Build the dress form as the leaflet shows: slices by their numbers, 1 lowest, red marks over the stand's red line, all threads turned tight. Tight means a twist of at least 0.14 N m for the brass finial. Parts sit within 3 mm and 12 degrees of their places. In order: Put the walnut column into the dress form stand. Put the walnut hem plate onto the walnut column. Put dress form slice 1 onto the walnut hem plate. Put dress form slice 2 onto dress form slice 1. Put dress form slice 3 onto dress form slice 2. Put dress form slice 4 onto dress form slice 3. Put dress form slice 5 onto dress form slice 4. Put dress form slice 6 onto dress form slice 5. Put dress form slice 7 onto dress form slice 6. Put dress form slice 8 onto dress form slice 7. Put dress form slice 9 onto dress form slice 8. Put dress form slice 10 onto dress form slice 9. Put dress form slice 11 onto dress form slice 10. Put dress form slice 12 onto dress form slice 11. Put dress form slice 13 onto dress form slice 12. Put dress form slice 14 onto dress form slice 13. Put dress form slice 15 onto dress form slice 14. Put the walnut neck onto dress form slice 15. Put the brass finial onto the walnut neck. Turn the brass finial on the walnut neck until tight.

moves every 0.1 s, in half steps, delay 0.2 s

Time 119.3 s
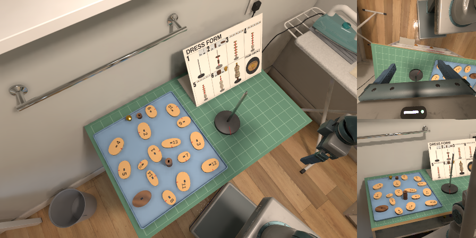C567 R605646287500600499432499427110e609570202

hold
R499500502
R494504508500494496500
R481510520501486489500
R468516533503476481500
R453522546505466476500
R435528555507456472500e458494553
R415532558508448466500e445496557
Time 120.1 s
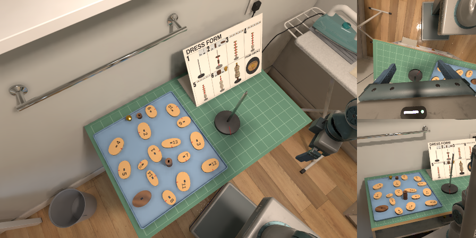C567 R602648291508600500439505421110e605569206

R394536561510438462500
R372540559512430463500
R350546550512422463500
R331552534512416463500e392514529
R315558513513412464500e383522511
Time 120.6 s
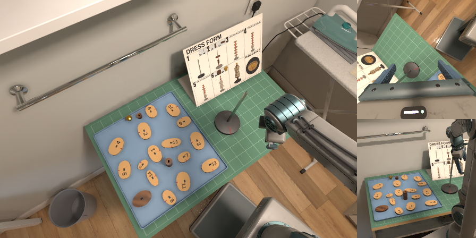C567 R577656307533592519491523403110e588568220

R307562489512410468500e385528494
R311568466509410469500e390532483
R318574447505414471500e397536473
R336576430504422475500e409538463
R359572421503430477500e423538457
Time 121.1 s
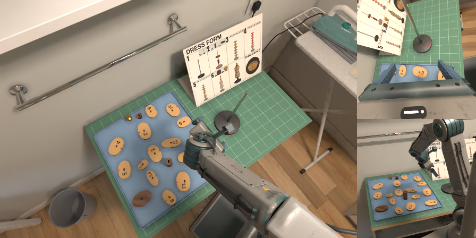C567 R529672309531577556570521432110e557574223

R385566421501438480500e438534458
R411558427499450484500e453530461
R439544443499462488500
R463526462499476493500
R484512483
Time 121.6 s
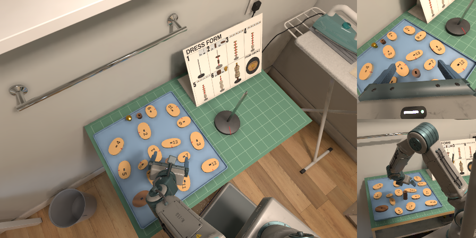C567 R494690289508572569599503486110e537584212

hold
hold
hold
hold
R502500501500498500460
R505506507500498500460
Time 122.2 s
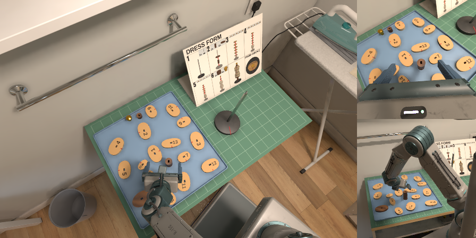C567 R489694284503572569600500496110e535586210

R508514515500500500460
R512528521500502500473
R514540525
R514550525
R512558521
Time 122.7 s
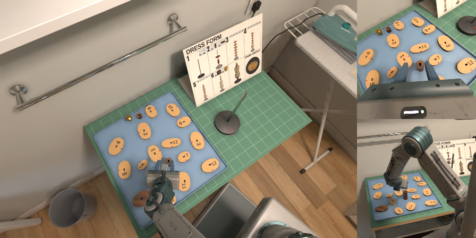C567 R490697287503572569600500496043e533588211

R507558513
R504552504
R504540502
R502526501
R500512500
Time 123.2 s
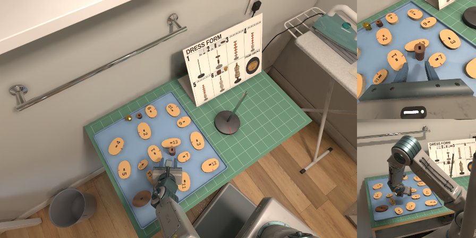C567 R493711292503572569600500496043e522598210

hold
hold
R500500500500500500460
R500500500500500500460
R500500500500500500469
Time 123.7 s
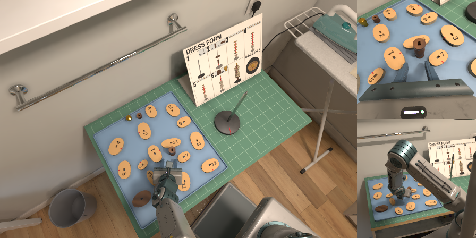C567 R493715292503572569600500496043e519601209

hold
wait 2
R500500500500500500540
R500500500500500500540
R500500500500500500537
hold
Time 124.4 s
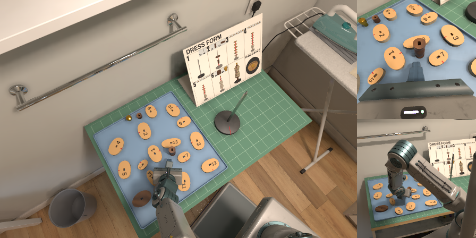C567 R493715292503572569600500496006e519601209

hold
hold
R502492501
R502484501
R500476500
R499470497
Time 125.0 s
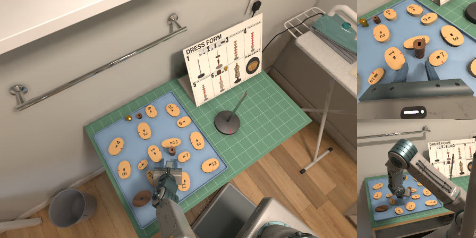C567 R493714292503572569600500496043e519600209

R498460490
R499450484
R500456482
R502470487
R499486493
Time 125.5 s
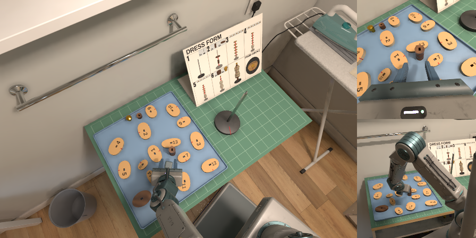C567 R493704289503572569600500496043e527593210

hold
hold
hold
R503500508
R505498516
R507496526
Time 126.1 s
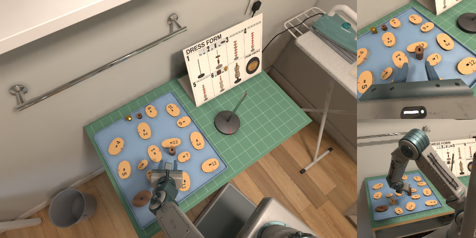C567 R493701288503572569600500496043e531590210

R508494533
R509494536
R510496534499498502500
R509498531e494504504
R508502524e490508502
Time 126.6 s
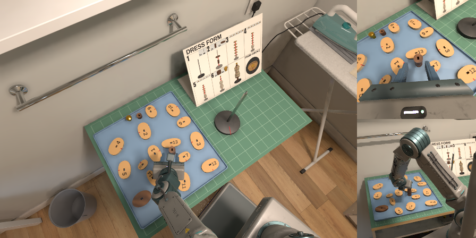C567 R495700296503572569600500496043e531590214

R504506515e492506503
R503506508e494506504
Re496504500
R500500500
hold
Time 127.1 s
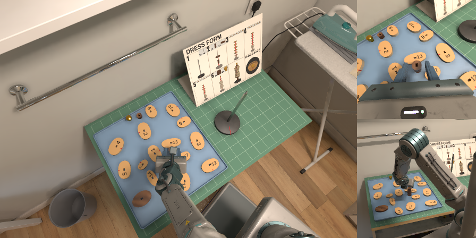C567 R496701300502572569600500497043e529591215

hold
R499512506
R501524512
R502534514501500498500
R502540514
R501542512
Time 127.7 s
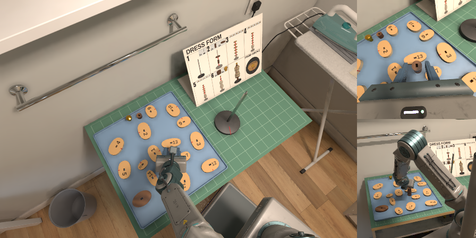C567 R496704301502572569600500497043e526593215

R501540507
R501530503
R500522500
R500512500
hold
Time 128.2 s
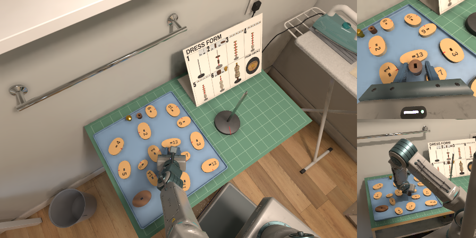C567 R496713304502572569600500497043e518602214

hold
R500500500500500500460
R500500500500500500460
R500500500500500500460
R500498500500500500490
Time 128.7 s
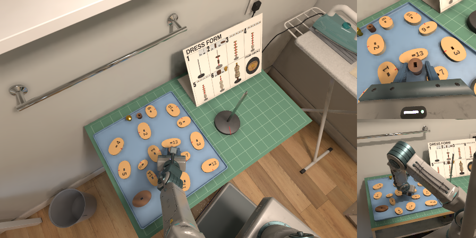C567 R496715304502572569600500497031e516604213

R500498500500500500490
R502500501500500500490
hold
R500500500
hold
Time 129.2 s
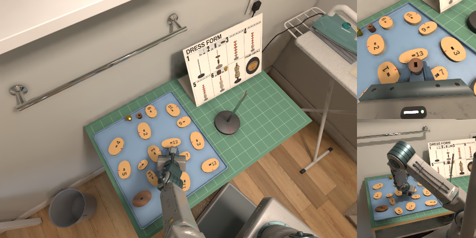C567 R497715304502572569600500497029e516604213

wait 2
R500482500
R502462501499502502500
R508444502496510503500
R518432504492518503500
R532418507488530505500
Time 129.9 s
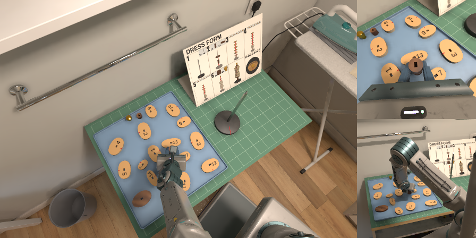C567 R497710304503572569600500496029e520600214

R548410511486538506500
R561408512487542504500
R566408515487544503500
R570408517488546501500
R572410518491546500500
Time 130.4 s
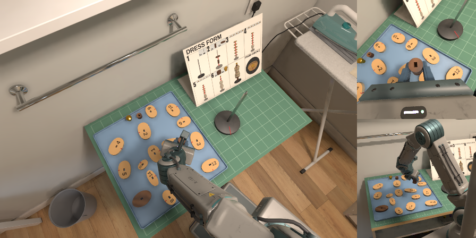C567 R508687306519579558594503465029e542583226

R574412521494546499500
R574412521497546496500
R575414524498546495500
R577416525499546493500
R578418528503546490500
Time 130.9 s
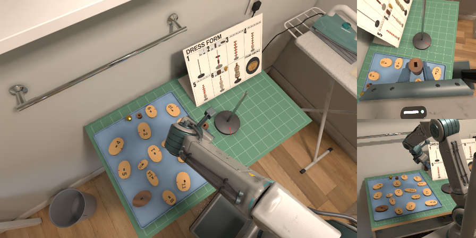C567 R528663311540583540571500430029e556576229

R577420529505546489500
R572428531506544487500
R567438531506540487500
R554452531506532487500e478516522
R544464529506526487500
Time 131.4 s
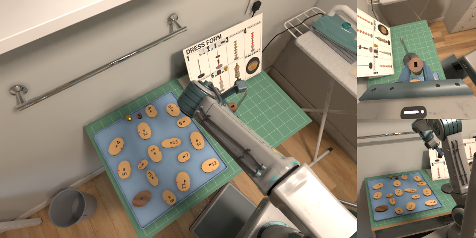C567 R548642318559578521537498407029e558576233

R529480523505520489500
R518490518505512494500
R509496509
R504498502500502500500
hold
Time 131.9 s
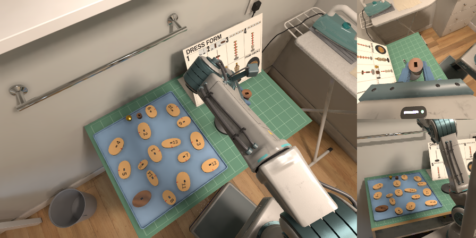C567 R556636324568572513518500402029e554580238

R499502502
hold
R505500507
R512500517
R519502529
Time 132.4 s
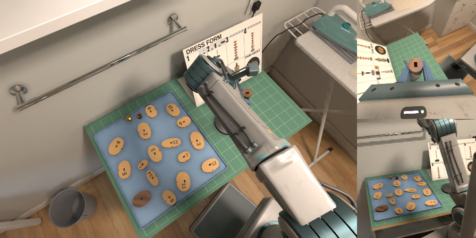C567 R557636324568572512518500402029e553580239

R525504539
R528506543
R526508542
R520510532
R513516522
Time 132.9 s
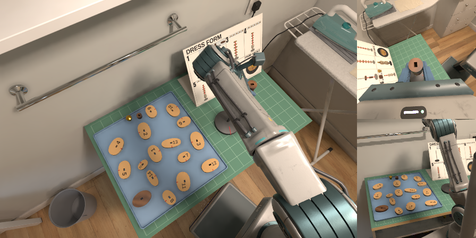C567 R562637334568572512517500402029e552582244

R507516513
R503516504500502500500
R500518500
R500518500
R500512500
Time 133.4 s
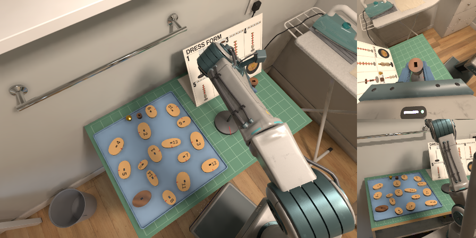C567 R565641338568572511517500401029e551584248

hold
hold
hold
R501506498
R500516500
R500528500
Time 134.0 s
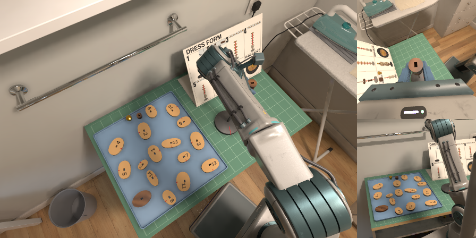C567 R565643338568572511517500401029e551585249

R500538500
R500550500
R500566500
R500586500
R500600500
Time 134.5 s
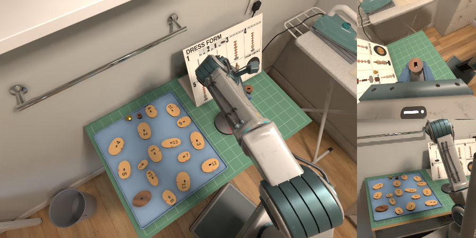C567 R565653338569572511517500401029e549586250

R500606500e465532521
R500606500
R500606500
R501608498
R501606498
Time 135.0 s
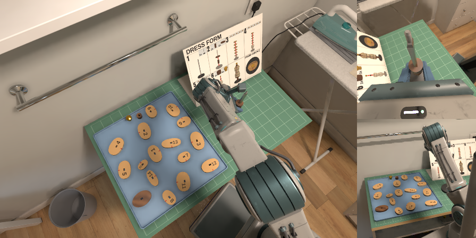C567 R565680338569572511517500401029e542594255

R501604498
R500586500
R500566500
R501544498
R501526498
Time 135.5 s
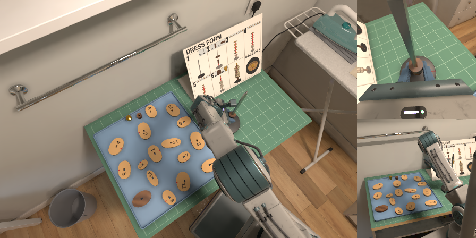C567 R565706338569572512517500401029e534607264

R501512498
hold
hold
R501506498500500500517
hold
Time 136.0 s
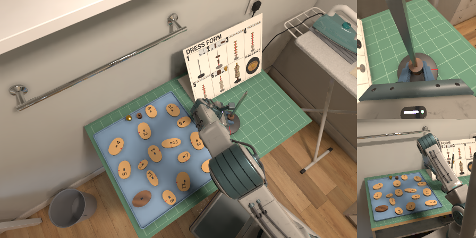C567 R565710338569572512517500401029e533610266

hold
hold
hold
hold
R485484499500500500523
R469468496
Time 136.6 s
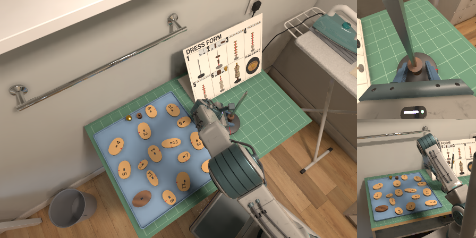C567 R565711338569572512517500401046e532611266

R447456485499498502500
R434454471499494502500
R419460453499492502500
R410472433500490500500e476478437
R408482425500490500500e473482433
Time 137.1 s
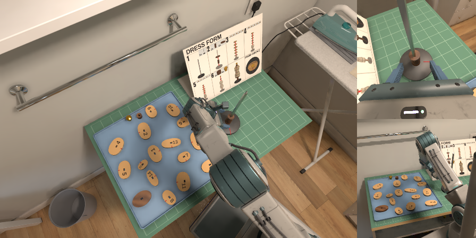C567 R555703335568572513519500402069e532606260

R408486421499490502500
R410490420499490502500
R410494420499490502500
R410496417498490499500
R411498418498490499500
